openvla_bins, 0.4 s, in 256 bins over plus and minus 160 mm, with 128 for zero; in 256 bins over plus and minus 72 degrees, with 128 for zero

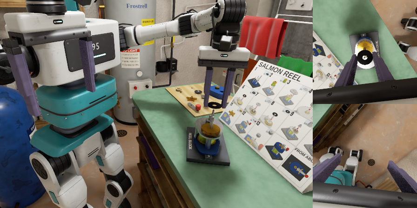R -196 -17 437, -1 89 45, -52 38 -76, 128. L 180 -4 622, -1 89 45, -99 -8 12, 42. Base. Camera 476, 1 -89 -45

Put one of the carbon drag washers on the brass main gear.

128 128 128 128 128 128 255 128 133 130 128 128 128 58 128 128 128
